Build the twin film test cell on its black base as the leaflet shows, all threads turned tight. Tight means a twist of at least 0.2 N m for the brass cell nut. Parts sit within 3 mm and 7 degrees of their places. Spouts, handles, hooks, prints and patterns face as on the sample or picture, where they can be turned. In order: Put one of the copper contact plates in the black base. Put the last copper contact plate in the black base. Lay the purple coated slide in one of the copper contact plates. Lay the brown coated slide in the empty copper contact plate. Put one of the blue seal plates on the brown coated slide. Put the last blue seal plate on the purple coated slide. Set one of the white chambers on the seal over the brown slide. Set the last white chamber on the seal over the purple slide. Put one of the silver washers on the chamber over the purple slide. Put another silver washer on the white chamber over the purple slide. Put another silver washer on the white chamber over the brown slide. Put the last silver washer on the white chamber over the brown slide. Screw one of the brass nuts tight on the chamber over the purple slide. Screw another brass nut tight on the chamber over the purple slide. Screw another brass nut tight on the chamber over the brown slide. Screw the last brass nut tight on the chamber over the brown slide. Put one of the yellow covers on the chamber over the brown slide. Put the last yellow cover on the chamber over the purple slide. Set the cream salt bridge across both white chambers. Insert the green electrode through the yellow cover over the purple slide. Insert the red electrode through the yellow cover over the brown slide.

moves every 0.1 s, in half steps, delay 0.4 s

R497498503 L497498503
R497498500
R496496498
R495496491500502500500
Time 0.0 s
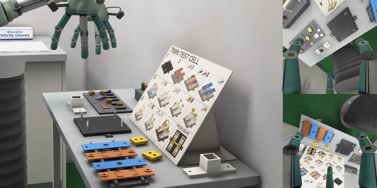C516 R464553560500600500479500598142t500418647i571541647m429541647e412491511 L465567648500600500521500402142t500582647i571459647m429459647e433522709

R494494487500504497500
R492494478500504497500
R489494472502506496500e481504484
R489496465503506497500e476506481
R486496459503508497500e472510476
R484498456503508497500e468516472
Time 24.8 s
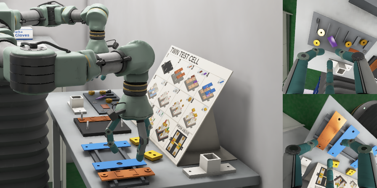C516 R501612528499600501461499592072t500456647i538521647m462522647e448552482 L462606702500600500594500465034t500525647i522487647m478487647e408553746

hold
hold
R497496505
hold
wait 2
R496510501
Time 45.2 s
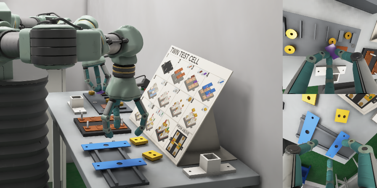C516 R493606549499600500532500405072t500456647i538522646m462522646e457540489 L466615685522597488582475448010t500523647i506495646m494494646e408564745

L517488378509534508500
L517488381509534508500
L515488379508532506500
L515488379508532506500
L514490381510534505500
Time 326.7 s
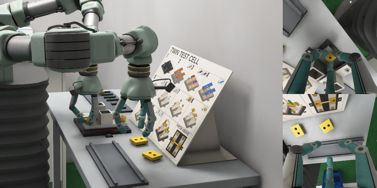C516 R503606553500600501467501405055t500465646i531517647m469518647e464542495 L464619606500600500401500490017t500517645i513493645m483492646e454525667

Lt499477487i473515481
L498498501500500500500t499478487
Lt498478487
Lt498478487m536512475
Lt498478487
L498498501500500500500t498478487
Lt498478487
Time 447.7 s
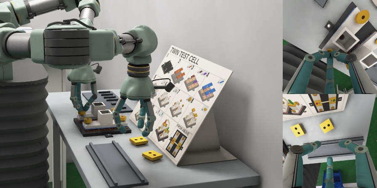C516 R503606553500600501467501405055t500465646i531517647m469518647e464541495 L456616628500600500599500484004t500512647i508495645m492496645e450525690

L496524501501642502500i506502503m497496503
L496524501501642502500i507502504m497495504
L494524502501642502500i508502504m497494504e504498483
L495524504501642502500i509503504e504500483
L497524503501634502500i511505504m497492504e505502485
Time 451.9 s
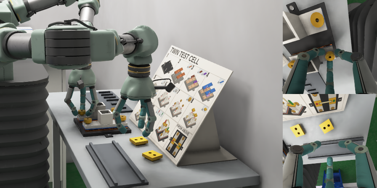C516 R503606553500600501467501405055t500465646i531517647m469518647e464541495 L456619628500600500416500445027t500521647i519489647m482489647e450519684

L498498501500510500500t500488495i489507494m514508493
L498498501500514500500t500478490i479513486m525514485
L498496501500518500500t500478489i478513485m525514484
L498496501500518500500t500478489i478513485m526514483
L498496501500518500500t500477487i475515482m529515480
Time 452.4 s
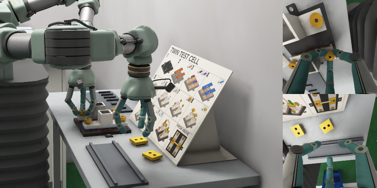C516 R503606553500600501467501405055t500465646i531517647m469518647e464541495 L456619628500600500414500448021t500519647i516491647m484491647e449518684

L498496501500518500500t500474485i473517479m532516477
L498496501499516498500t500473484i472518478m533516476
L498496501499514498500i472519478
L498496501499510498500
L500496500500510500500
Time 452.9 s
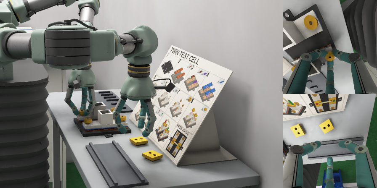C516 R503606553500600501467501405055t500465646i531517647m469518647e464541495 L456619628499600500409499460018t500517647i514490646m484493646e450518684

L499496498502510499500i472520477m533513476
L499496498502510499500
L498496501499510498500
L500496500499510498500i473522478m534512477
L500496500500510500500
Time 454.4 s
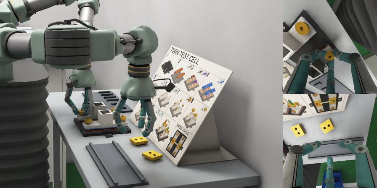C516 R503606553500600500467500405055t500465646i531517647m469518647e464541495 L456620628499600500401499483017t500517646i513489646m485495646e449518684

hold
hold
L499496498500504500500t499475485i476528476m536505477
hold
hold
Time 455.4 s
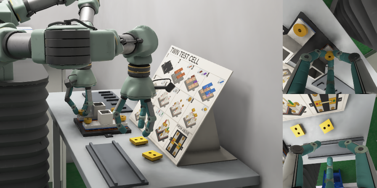C516 R503606553500600501467501405055t500465646i531517647m469518647e464541495 L456620629499600500401499489017t500517646i515490646m485495646e449518684

hold
hold
L499496498499500498500t499484492i481514487m523506487
L500496497t500497499i496503499m504501499
L499496496499498498500t500501500i500499500m499500500
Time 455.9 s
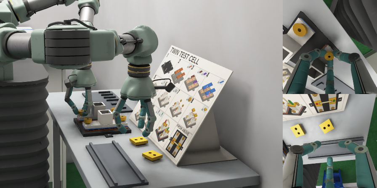C516 R503606553500600501467501405055t500465646i531517647m469518647e464541495 L456620629499600501401499488017t500516646i516491646m486493646e449518684

L500496497499496498500t500502500i502499500m498498500
L499496498500494500500t500503499i503499499m498497499
L499498498500490500500t500504499i504498500m497496499
L497498500500472500500t500504499i503499500m496495499
L496498501500452500500t500504500m496496500
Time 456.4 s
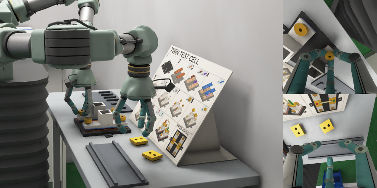C516 R503606553500600501467501405055t500465646i531517647m469518647e464541495 L456619628499600500401499487021t500519647i517490647m484494647e449518684

L497498503500440500500t500502500m498498500
L497498503500442500500t500497501i497501500m502501501
L496498501499460498500i496502501
Lt500496500i496502500
L497498500500498500500t500495500i496502500m504502500
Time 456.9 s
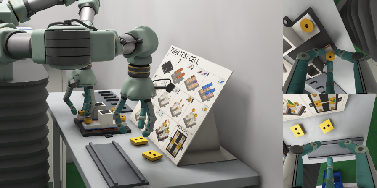C516 R503607553500600501467501405055t500465646i531517647m469518647e464541495 L457619628499600500406499465032t500524646i521489646m479488646e449518684

Lt500495500i495503500m505503500
L498498501500504500500t500497500
L497498503500504500500i499501499m501500499
L497498503500508500500t500489495i487507493m513507493
L497498503500510500500t500479489i475514483m524514484
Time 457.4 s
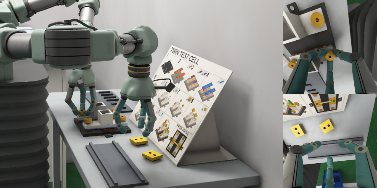C516 R503606553500600501467501405055t500465646i531517647m469518647e464541495 L457619628499600500416499446023t500519647i516491647m483490647e450519685

L497498503500512500500t500472483i468518474m531518476
L497498503500514500500i469518476
L497496503502514499500t500474484i470517477
L497496503502514499500m531517477
L497496503500512500500t500475485i471516478
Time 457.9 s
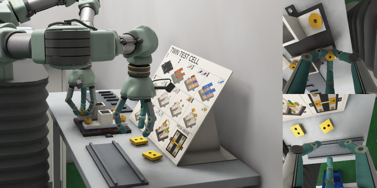C516 R503607553500600501467501405055t500465646i531517647m469518647e464541495 L457619628499600500413499450019t500518647i514492646m484491646e450519685

L498496504500510500500
L498496504499510498500
L498496504499510498500
L497496505500510500500
L497496505500510500500
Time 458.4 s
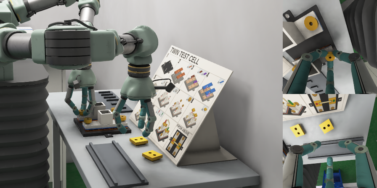C516 R503606553500600501467501405055t500465646i531517647m469518647e464541495 L456619628499600500409499459018t500517646i513492645m483492646e450519684

L497496505502510499500m533514477
L497496505502508499500
L497496505500508500500
L497496505500508500500i473518479
L497496505500508500500
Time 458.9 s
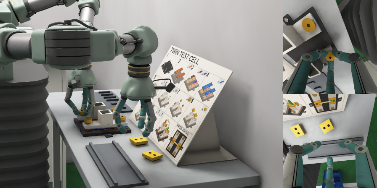C516 R503607553500600501467501405055t500465646i531517647m469518647e464541495 L456619628500600500406500467018t500517646i512491645m483493646e450519684

hold
Li474519479m535513476
hold
hold
L498496507500504500500
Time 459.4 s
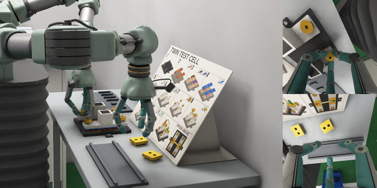C516 R503607553500600501467501405055t500465646i531517647m469518647e464541495 L456619627500600500404500471018t500517646i512491645m482493646e450519684

L498496507500508500500
L497496505500510500500t499475485i475520479m535512476
L497496505502510499500
hold
hold
hold
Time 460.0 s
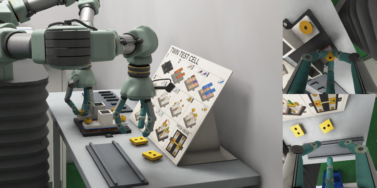C516 R503606553500600501467501405055t500465646i531517647m469518647e464541495 L456619627499600499403499474018t500517646i512491645m482493646e450519684

L500496506500506500500
L500496506500508500500
L500496506500510500500t499475485i473516480m535512476
L500496506500510500500
hold
Lt499475485
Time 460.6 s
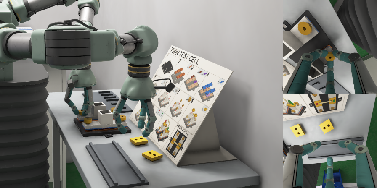C516 R503606553500600501467501405055t500465646i531517647m469518647e464541495 L456619628500600500403500478017t500517646i513494645m483492646e450518684

Lt499475485
Lt499475485
Lt499475485
L497498503500500500500t499475485m536512476
Lt499475485
Lt498475485i473516480
Lt498476485m536512475
L497498500500500500500t498476485
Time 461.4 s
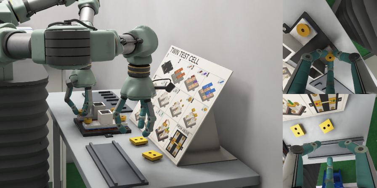C516 R503606553500600501467501405055t500465646i531517647m469518647e464541495 L456619628499600500402499482018t500517646i513493645m483492646e450519684

Lt498476485
Lt498476486
Lt498476486
Lt498477487i474516481m535513476
Lt499489494i487508492m518507491
Lt500501500i500500501m501500500
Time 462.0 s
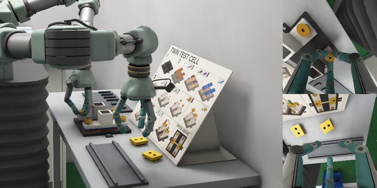C516 R503606553500600501467501405055t500465646i531517647m469518647e464541495 L456619627499600500402499481017t500516645i513493645m483491646e450519684

L497498503t500502500i501499500m499499500
L497498503t500502500i503499500m499498500
Lt500503500i503499500m498498500
Li502499500
hold
Lt500501500i503498500m501499500
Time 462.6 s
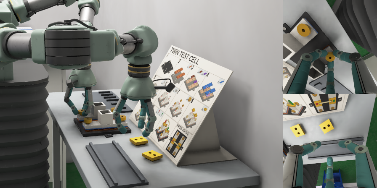C516 R503606553500600501467501405055t500465646i531517647m469518647e464541495 L456619627499600500402499481022t500518646i514491646m480491647e450519684

L497494503500502500500t500502500i503498500
L498486504502504499500
L500476506i502499501
L498468504
L498466501
L497468500
L498476501
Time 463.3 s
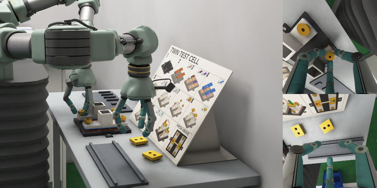C516 R503606553500600501467501405055t500465646i531517647m469518647e464541495 L456618628499600500401499483029t500523646i519489646m480489647e449518684

hold
hold
hold
R509504508 L494496508499488498500t500496501i496502500m504502500
R523512515 L490492519499474498500t500495498i491505496m508504496
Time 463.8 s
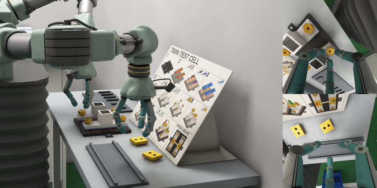C516 R503606553500600501467501405055t500465646i531517647m469518647e464541495 L457612628499600500401499483030t500523646i520488647m480489647e447513685

R541520523 L484488534500452500500t500498501i497502500m503501500
R550526528 L484484545500432500500t500494498i492505497m508504497
R546526526 L479482552500420500500t500488495i486508492m514508493
R534520521 L479480555500414500500t500500501i502499501m498499501
R518508511 L476480555500412500500m494497503e469486553
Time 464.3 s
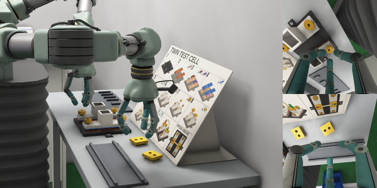C516 R506608554500600501467501405055t500465646i531517647m469518647e465541496 L456611630500600500404500473020t500519646i515491645m484491645e446513687

L477480556500412500500e466484553
L478480558500412500500t500503501
L481480558500412500500
L485480560502412499500
L488480560502412499500
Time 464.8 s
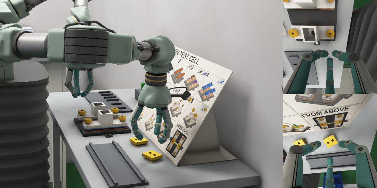C516 R515613559500600500467500405055t500465646i531517647m469518647e472542504 L452607642500600500440500420017t500517646i514492646m486492646e440510699

L491480560500412500500
L494480560500410500500
L498480562500412500500e452496546
L499482564501412502500e453496543
L502480564501412502500e453498543
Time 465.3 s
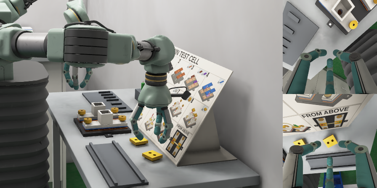C516 R515613559500600501467501405055t500465646i531517647m469518647e472542504 L449603656501600500507500400021t500519647i516491647m484491647e431507712

L503480566500412500500e453500540
L507480567502412499500
L510480568502412499500
L510480568500412500500
L512480566500414500500e461526541
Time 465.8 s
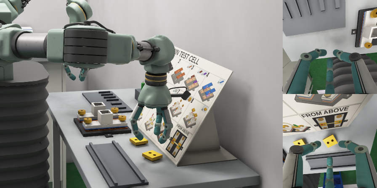C516 R515613559500600501467501405055t500465646i531517647m469518647e472542504 L449599670500600500571500430021t500519647i516491647m484491647e419507723

L510482565501416502500
L509484560501422502500
L509486548500438500500e478518521
L504488533502458499500e487522519
L501494517502478499500e498520513
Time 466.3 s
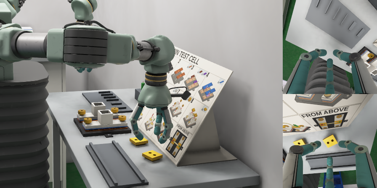C516 R515613559500600501467501405055t500465646i531517647m469518647e472542504 L452595686500600500600500494021t500519647i516491647m484491647e408508733

hold
L498498501500498500500
hold
hold
hold
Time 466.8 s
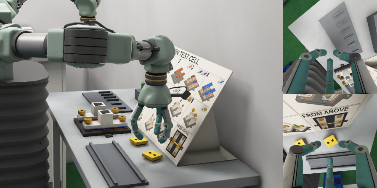C516 R515613559500600500467501405055t500465646i531517647m469518647e472542504 L454592695500600500595500532021t500519647i516491647m484491647e402513738

R496510501
R496526501498500501500
R497540500
R498546501
R497546500
R497540500499500498500
R497528500
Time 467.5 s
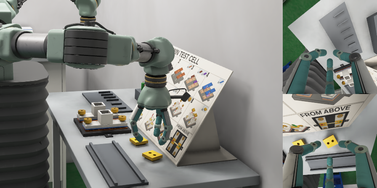C516 R515615559500600500467500405055t500465646i531517647m469518647e472543504 L454592695499600500595500533021t500519647i516491647m484491647e402513739

R498518501
R498508501
hold
hold
hold
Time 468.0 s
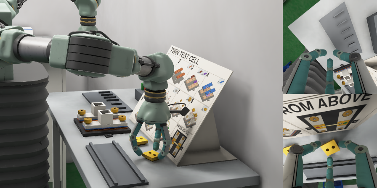C516 R515626559500600499467499405055t500465646i531517647m469518647e474548505 L454592695499600500595500532021t500519647i516491647m484491647e402513739

Rt500505500i495498500m505497500
hold
Ri495497500
Rt500505500i495497500m505497500
Rt500502500i497498499m503498499
Rt500506498i492496497m509495497
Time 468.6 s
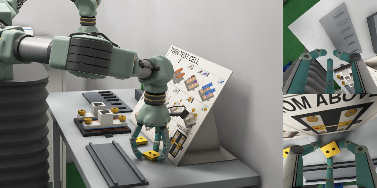C516 R515627559500600499467499405051t500467646i529517647m471517647e474548505 L454592695499600500595500532021t500519647i516491647m484491647e402513739

Rt500510496i487493494m514492494
Rt500511496i487492494m515491494
hold
Ri488493496
Rm513491495
hold
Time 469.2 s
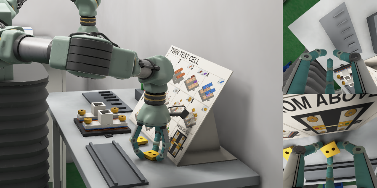C516 R515627559500600499467499405043t500470646i525515646m474515647e474548505 L454592695499600500595500532021t500519647i516491647m484491647e402513739

hold
R497478500
R497456503
R489430515502502499500
R479418531500506500500
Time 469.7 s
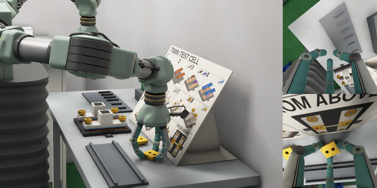C516 R515627559500600499467499405042t500471646i524514646m475515646e474548505 L454592695499600500595500532021t500519647i516491647m484491647e402513739

R461428559500510500500
R446446585500512500500e528468545
R436466601500514500500
R432474608500516500500
R430480609498516501500
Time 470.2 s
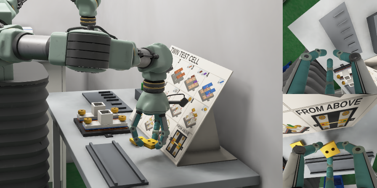C516 R513617561500600500466500406042t500471646i524514646m475515646e473544505 L454592695499600500595500532021t500519647i516491647m484491647e402513739

R430482609500516500500
R430482609501516502500m512490494
R430480609501516502500
R430480609501516502500
R432480608500516500500
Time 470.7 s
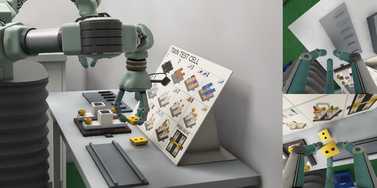C516 R500608584500600499455499410042t500471646i524514646m475515646e481538517 L454592695499600500595500532021t500519647i516491647m484491647e402513739

R432480608500516500500
R432482608500516500500
R434492601501516502500
R441502592503514500500
R460520561503510500500
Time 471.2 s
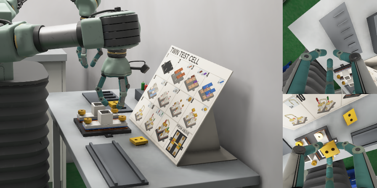C516 R484604610500600499444499417042t500470646i524514646m474514646e490537541 L454592695499600500595500532021t500519647i516491647m484491647e402513739

R478530529
R492526506
hold
hold
Rt500511496i490493496m513491495
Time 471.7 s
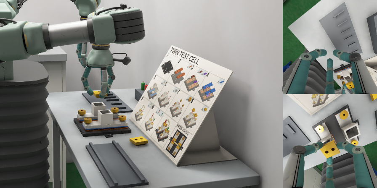C516 R470604632500600499435499424042t500470646i524514646m474514646e492538566 L453592695500600500595500532021t500519647i516491647m484491647e402513739

hold
hold
hold
R499498496
R500498494
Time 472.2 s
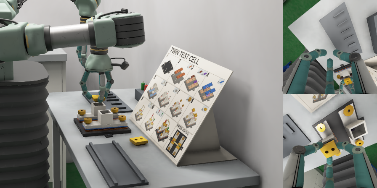C516 R470608634499600500435499424042t500470646i524514646m474514646e493541568 L453592695500600500595500532021t500519647i516491647m484491647e402513739

R500498494
hold
hold
hold
R499500496503502503500
R500502494505502509500
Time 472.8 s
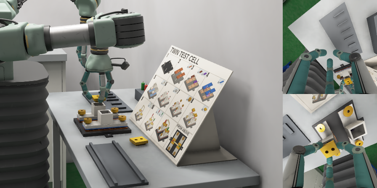C516 R470608633499600500435499424042t500470646i524514646m474514646e493541567 L453592695500600500595500532021t500519647i516491647m484491647e402513739

R500506494509502513500
R502506496510500515500
R499508496508500512500
R500506497
R500506497
R505502496
